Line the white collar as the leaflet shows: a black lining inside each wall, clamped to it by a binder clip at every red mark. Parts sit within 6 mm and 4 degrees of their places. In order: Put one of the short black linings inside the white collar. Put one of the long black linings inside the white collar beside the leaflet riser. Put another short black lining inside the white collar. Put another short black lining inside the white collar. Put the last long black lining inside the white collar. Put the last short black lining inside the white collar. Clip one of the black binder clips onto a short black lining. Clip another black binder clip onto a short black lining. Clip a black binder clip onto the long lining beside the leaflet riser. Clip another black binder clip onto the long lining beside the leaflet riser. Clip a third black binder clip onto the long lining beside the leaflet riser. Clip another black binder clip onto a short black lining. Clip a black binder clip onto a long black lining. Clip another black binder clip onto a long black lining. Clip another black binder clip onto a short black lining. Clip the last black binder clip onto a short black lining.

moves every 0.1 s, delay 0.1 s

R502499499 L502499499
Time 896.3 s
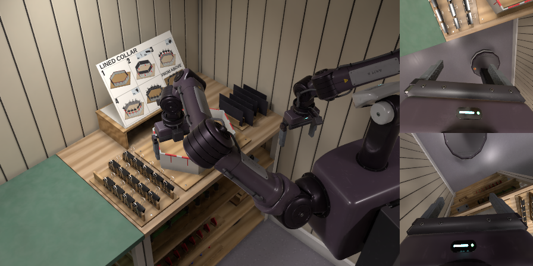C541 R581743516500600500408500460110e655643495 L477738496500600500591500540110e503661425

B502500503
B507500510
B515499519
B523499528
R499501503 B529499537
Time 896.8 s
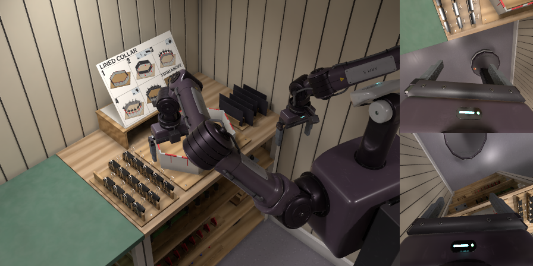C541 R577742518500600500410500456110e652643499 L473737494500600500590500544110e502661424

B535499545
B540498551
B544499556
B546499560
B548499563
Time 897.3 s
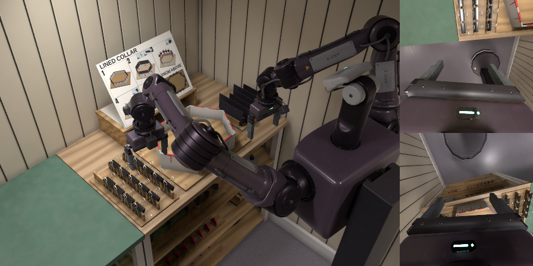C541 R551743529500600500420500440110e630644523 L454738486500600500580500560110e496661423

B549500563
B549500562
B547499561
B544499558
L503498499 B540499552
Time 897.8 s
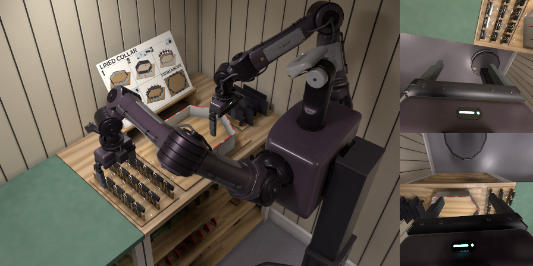C541 R516743535501600500437500422110e595643547 L432738469500600500563500578110e489661418

B535499546
B530499539
B524499531
B517499522
B509499512
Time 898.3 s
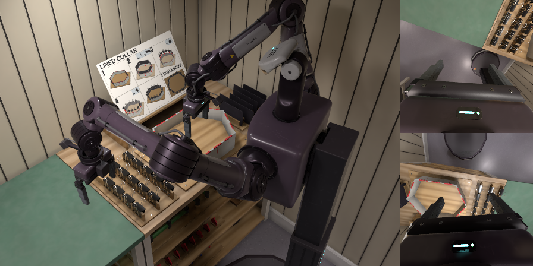C541 R494743534501600500450500414110e568643559 L421738456500600500550500586110e485661413

hold
hold
hold
hold
hold
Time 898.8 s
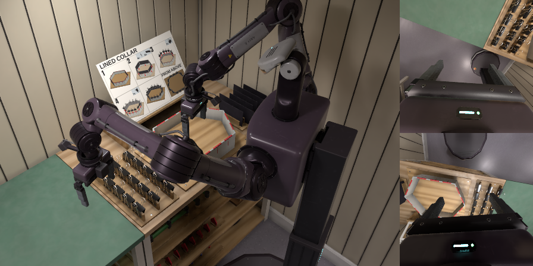C541 R493742533500600500451500413110e565643561 L422737455500600500549500587110e485661413

hold
hold
hold
hold
hold
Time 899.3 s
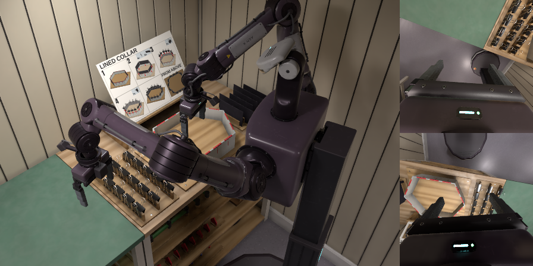C541 R493743534500600500451500413110e565643561 L421738455500600500549500587110e484661413

R501499501 L501498500
R501494501e497495499 L501494501e498494503
R501486500e497487499 L502486501e498486503
R502479500e498481499 L502479500e498481503
R503474500e500479499 L503474500e499478504
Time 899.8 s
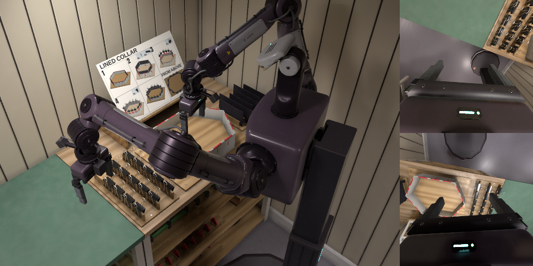C541 R492738534500600500451500413110e565641560 L421733455500600500549500587110e485658414

R503475500e499480499 L503474501e499478504
R502478501e498480499 L502477501e498480504
R501481501e496481499 L501480500e497481503
R501481501e496481499 L501480500e498481503
R501481500e497481500 L501480500e498481502
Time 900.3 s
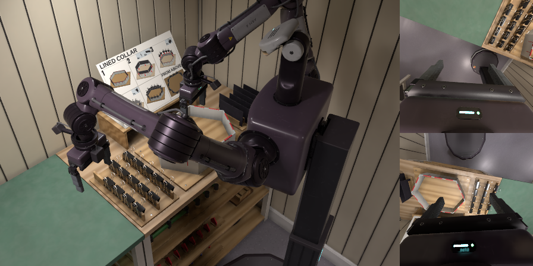C541 R493726534500600500451500413110e566629560 L421721455500600500549500587110e485646414

R502480500e497481499 L502480500e498480503
R503481500e497481500 L503481500e498481502
R503486501e494482500 L503485501e496483501
R502493501e494489500 Le496491501
hold
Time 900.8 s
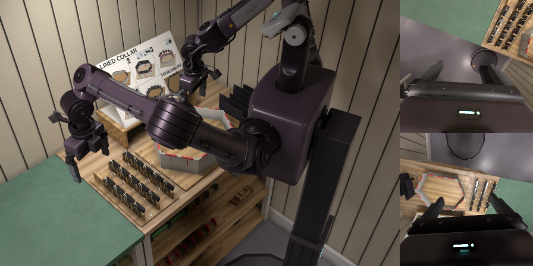C541 R493716534500600500451500413110e565618561 L421711455500600500549500587110e485635414

L501499500
hold
hold
R507507512500511500460e496506516
R512516526500523500460e494514535
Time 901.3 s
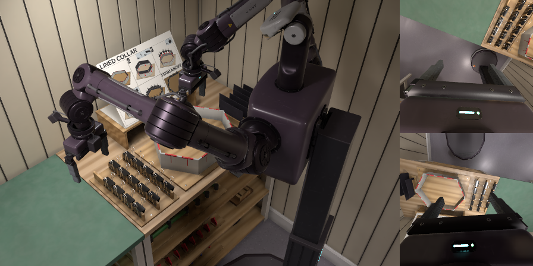C541 R493717534500600500449500414110e565617561 L421712455500600500549500587110e485635413

R516524539500534500460e494524551
R518528548500541500500e497534560
R520530551500543500500e503539558
R521531550501544500460e509539550
R521530548501544500460e514540544
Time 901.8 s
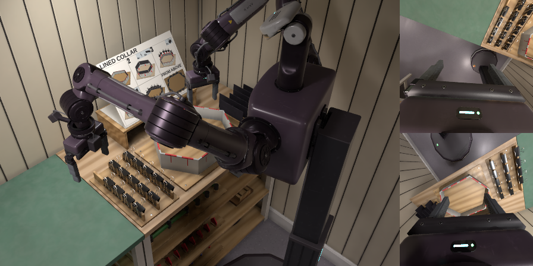C541 R502732558500600499405500469077e565632588 L421712456500600500549500587110e485635413

R521530548501544500460e519541539
R521530549501544500460
R520531550501544500465
R519531550500544500500
R520530550500544500500e526535517
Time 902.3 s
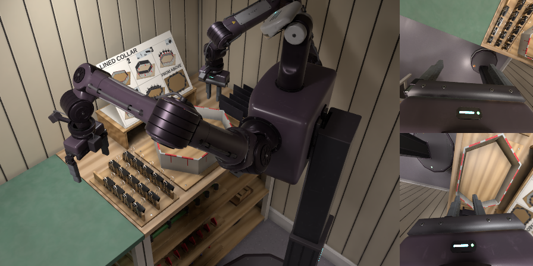C541 R513749585500600499414501551023e578653608 L421711455500600500549500587110e485635413

R520530549501544500500
R520530549501544500500
R519530549501544500500e521530507
R519530549501544500500e517531505
R519530549501544500500e514526503
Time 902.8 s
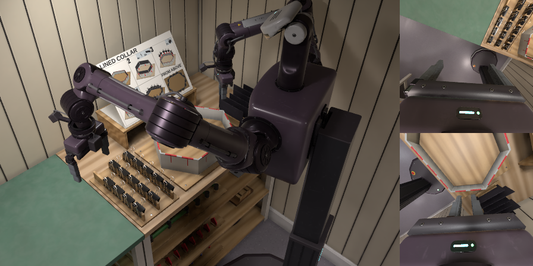C541 R524767612500600499482501598022e592671614 L421711455500600500549500587110e485635413

R518529549501544501500e510523502
R518529548501543501500e505517501
R518528545501540500500e499515502
R514521535501532500500e494510501
R509514523501522500500
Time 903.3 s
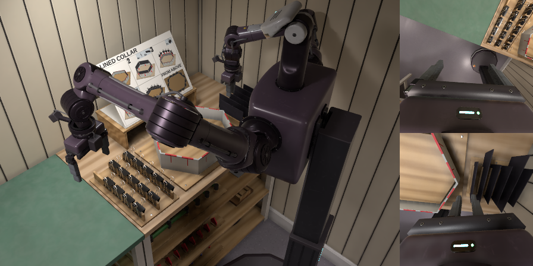C541 R534783638500600500559500581022e598683615 L421711456500600500549500587110e485635413

R503505511501510501500
hold
L501500498
R500499498500500500500
R500499499
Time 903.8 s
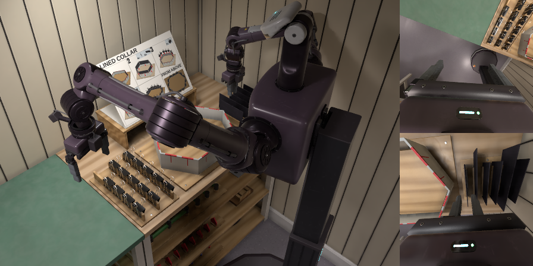C541 R536786643500600500569500572022e597684615 L421711456500600500549500587110e485635413

hold
hold
hold
R501498498
hold
R501498498
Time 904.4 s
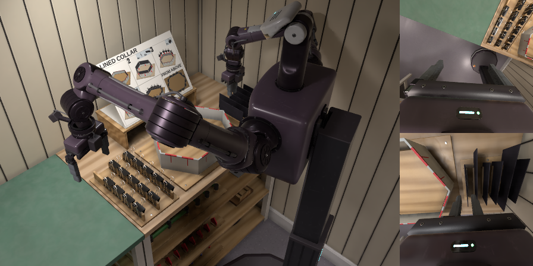C541 R536786643500600500570500572022e597684615 L421711456500600500549500587110e485635413

hold
hold
hold
R501512499
R501525499e491510502 Le498499503
R502530499
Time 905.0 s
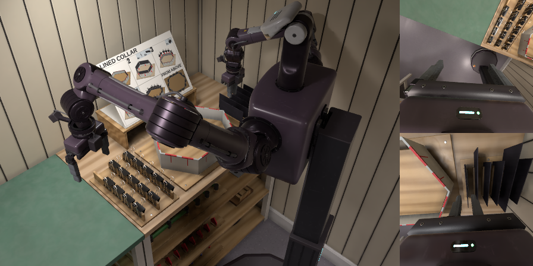C541 R536789642500600500570500572022e596685615 L421711456500600500549500587110e485635413

R501531499
R501528499
R502522499500500501478
R501511499
hold
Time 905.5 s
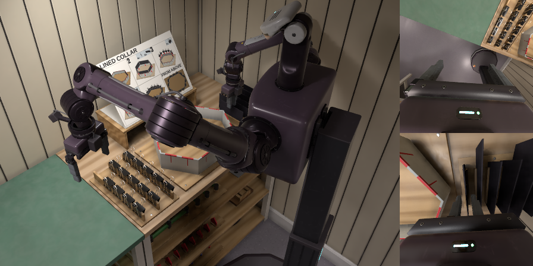C541 R536804643500600499570501572022e591690616 L421712456500600500549500587110e485635413

hold
hold
hold
R501497499
R501486499
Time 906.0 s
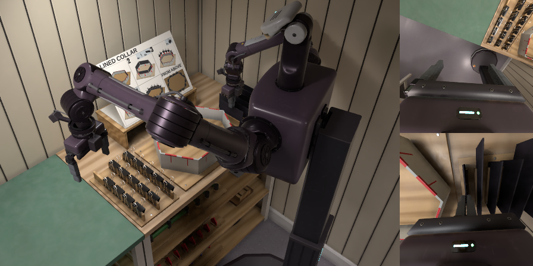C541 R536804643499600500570501572002e591691616 L421711456500600500549500587110e485635413

R501472499
R501459499
R501452498
R500451494500502499500
R498455487500506499500
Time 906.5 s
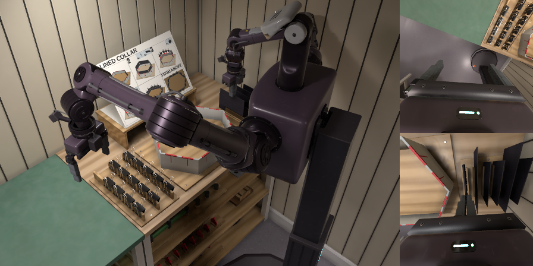C541 R536785642499600500570501571002e598687615 L421711456500600500549500587110e485635413

R494471470500515499500
R492489454500523500500
R490500447500525500500e496497500
R491505448499524500500
R493505459499519500500
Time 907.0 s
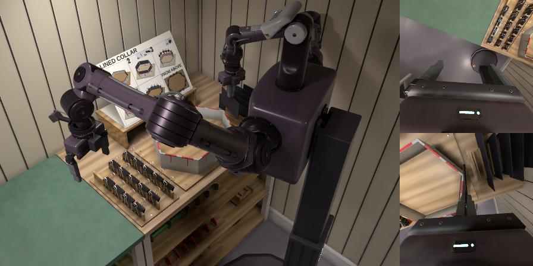C541 R532776622500600501590500543002e602685614 L421712456500600500549500587110e485635413

R496504473499513500500
R498502487499507500500
hold
hold
hold
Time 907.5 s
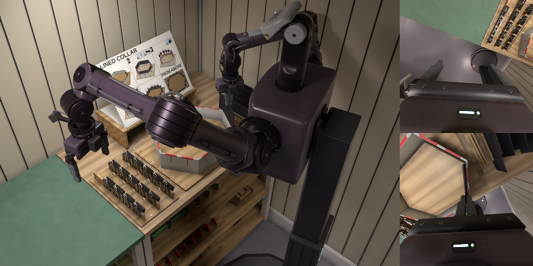C541 R530778612500600500596500527002e600685615 L421712456500600500549500587110e485635413

R501499499
hold
R501506499
R501518499
R501527500
R501530500
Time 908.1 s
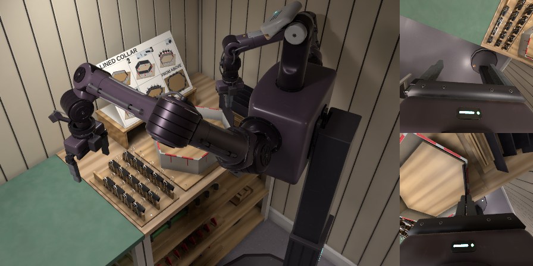C541 R530781612500600499596500527002e598686615 L421711455500600500549500587110e485635413

R501528499
R501523499501500501500
R501518499
R501515499
R501514500
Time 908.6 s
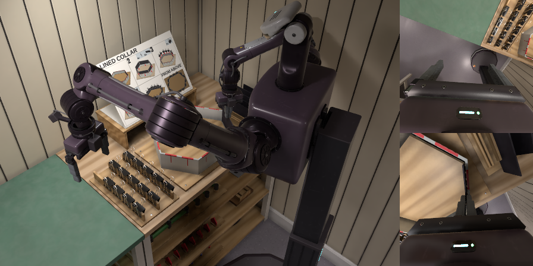C541 R530796612500600500596500527002e594689616 L421711456500600500549500587110e485635413

R502513500e489500501
R502509499e491501500
R500503500
R501501499
hold
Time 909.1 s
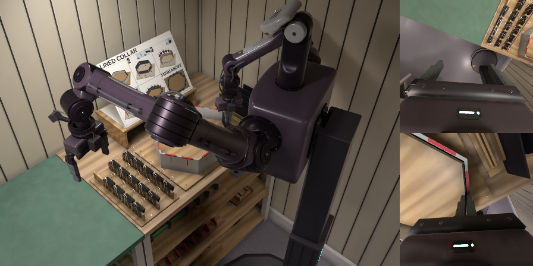C541 R530802612500600500596500527002e591690616 L421711456500600500549500587110e484634413

hold
R501499499500500500520
hold
hold
hold
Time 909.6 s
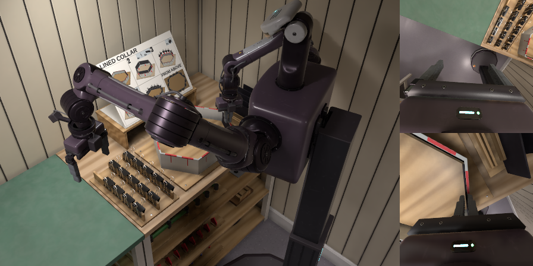C541 R530802612500600500596500527015e592690616 L421712456500600500549500587110e484634413

hold
hold
R501492501
R501479502500499500500
R504471509500496500500
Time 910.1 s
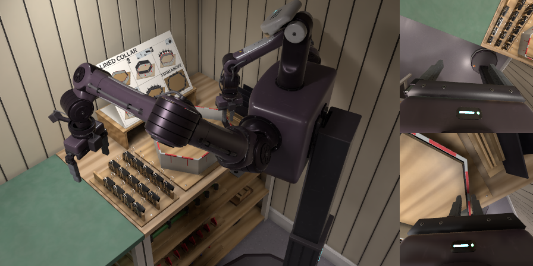C541 R530800613500600500596500527022e592690616 L421712456500600500549500587110e484634413

R508471522500491500500
R513477535500485500500
R516485547500481500500
R518492552500479499500
R518494552500478499500
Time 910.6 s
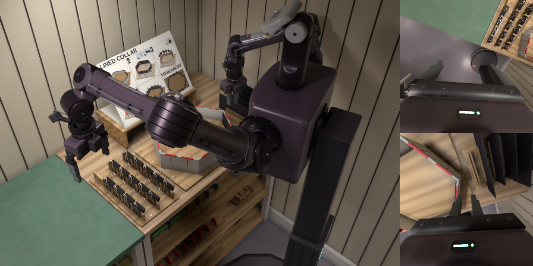C541 R536787631499600500586501551022e601687614 L421711455500600500549500587110e484634413

R515495544501481500500
R511496531501487500500
R507496517501492500500
R503497506
hold
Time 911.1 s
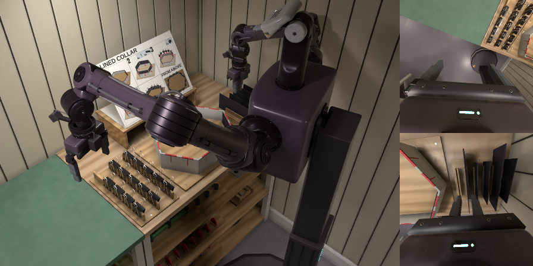C541 R542786649500600500570500571022e601686614 L421711456500600500549500587110e484634413

R500500498500500500500
hold
hold
R501499499
R501501499
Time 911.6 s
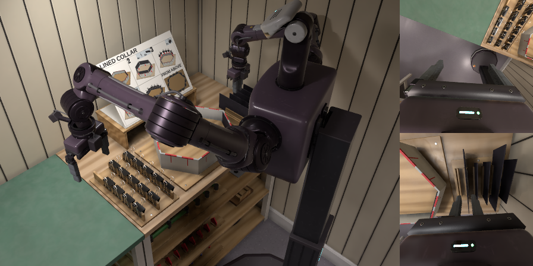C541 R542786649500600500570500572022e601687614 L421711456500600500549500587110e484634413

R501511499
R501522499e488501503
R501529499
R499529500
R502527499
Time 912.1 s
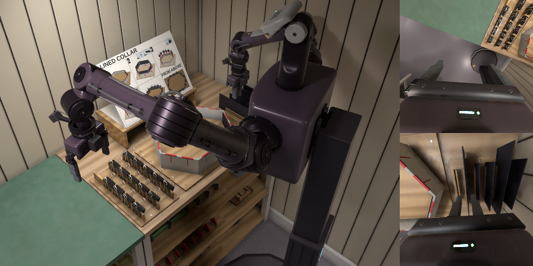C541 R542797649500600500570500572022e597688615 L421711456500600500549500587110e484634413

R501522499501500500478
R501512498
hold
hold
hold
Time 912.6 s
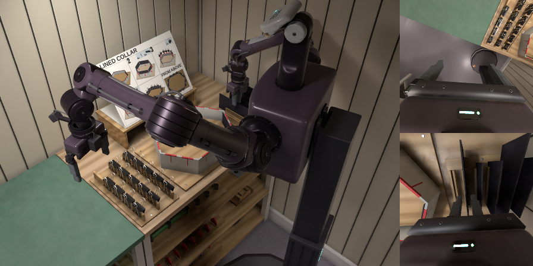C541 R542805649500600500570500572014e593691616 L421711456500600500549500587110e484634413

hold
R500496499
R500483499
R501468499
R501455499
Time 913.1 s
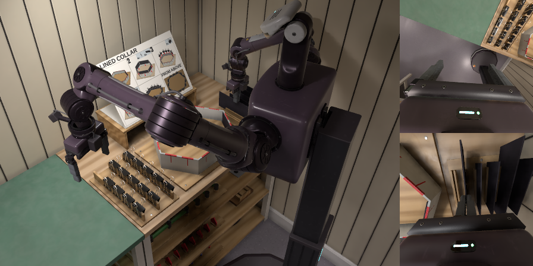C541 R542800649500600501570500572002e595690616 L421712456500600500549500587110e484634413

R500448498499501500500
R492449495499505500500
R481456491500512500500
R463473484500522499500
R448489478500531499500
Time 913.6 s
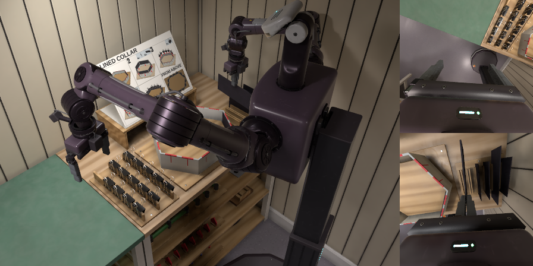C541 R536775647499600501579500561002e601685614 L422711456500600500549500587110e484634413

R442499476500535500500
R442502475500535501500e446498499
R443503474500535500500e442496495
R443502475500536501500e443499491
R444502476500536501500e443500486
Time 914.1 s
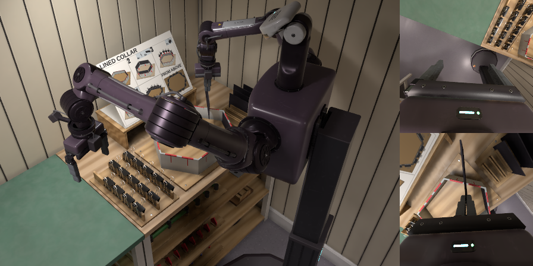C541 R504775634500600500600500500002e575683616 L421712456500600500549500587110e485635413

R444503476500535500500e441505481
R444503477500535500500e440510475
R447503477500533501500
R459502482500526501500
R473501488500518500500e464505472
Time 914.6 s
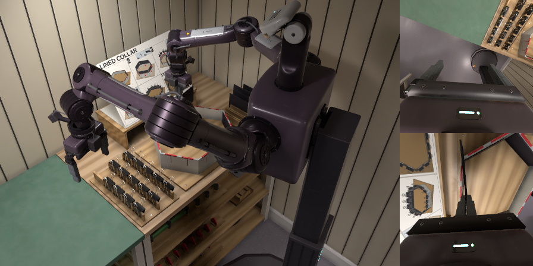C541 R473777622500600500579500439002e544686605 L421712456500600500549500587110e485635413

R488500494501509500500
hold
R504499500500500501500
hold
hold
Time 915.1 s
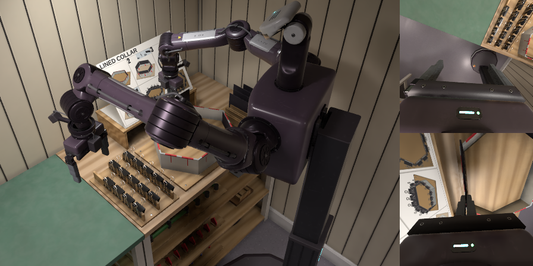C541 R467777620500600500571501430002e536687599 L421711455500600500549500587110e485635413

hold
hold
R503500500
hold
hold
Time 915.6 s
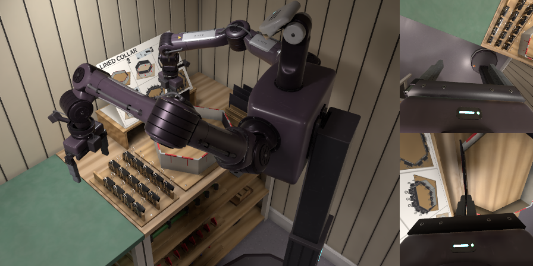C541 R467778620500600500572500430002e536687599 L421712455500600500549500587110e485635413

hold
hold
hold
R502512499
R502524499
R502530499
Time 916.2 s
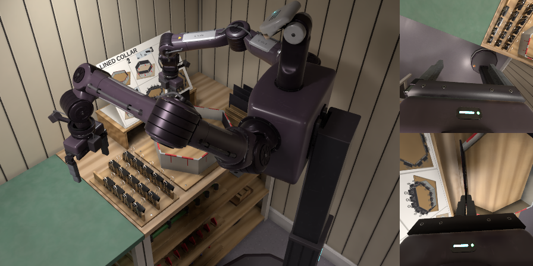C541 R467780620500600500572500430002e536688598 L421712455500600500549500587110e485635413

R502530500
R503526500500500500500
R502520500
R502515500
R502514499
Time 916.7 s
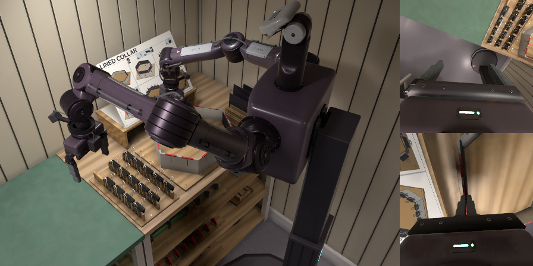C541 R467795620500600500572500430002e532697594 L421712455500600500549500587110e485635413

R502513499
R502511499
R503507500
hold
hold
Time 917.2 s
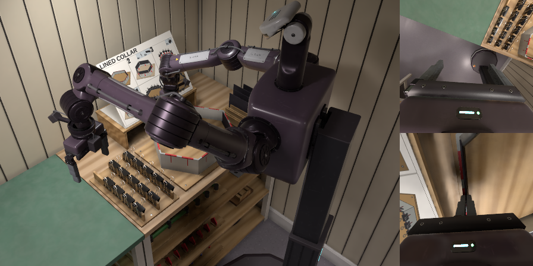C541 R467802620500600500572500430002e529702590 L421712455500600500549500587110e485635413

R503498499500500500520
hold
hold
R503499499
hold
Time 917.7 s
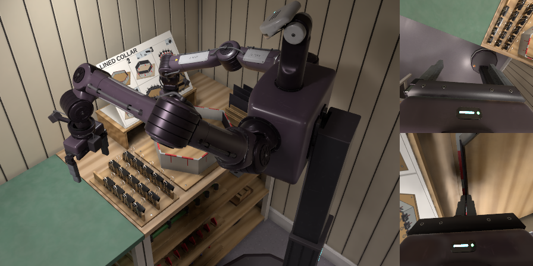C541 R467802620500600500572500430002e529703589 L421712455500600500549500587110e485635413

hold
R504497499
R506484500500499500500
R511472502500496500500
R525470509500488501500
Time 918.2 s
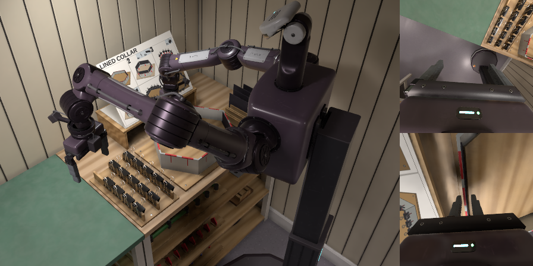C541 R467799620500600500572500431022e530701592 L421712455500600500549500587110e485635413

R540475516500480500500
R552484522500473500500e544476531
R558493524500469500500
R560497525499468500500
R560497525499467500500
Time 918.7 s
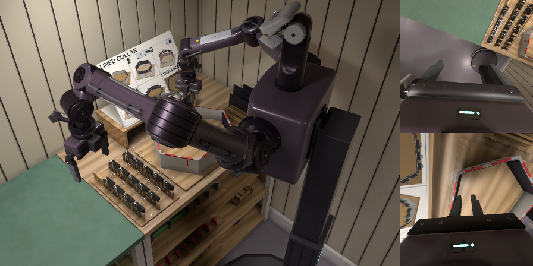C541 R489788630500600501594501465022e555687610 L421711456500600500549500587110e485635413

R560497525500467499500e546497512
R559496525500467499500
R559496525500467500500
R559497525500467500500e544502502
R558497525500468500500e542506499
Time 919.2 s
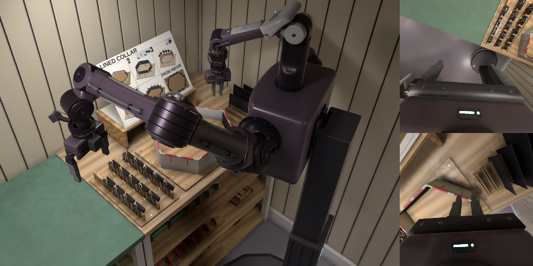C541 R522787644500600500596500528022e583683616 L421712456500600500549500587110e485635413

R555497523500470500500e537506497
R544497518500476499500
R530498512500483499500
R514498505501491500500
hold
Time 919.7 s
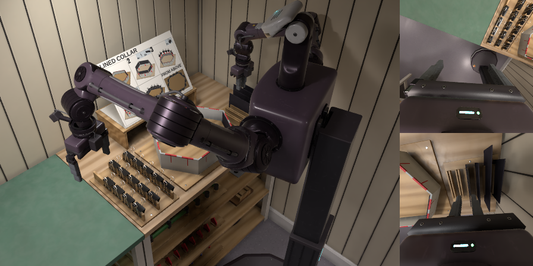C541 R548786655500600500572500570022e602686614 L422711456500600500549500587110e484635413

hold
R500499499500500500500
R501499499
hold
hold
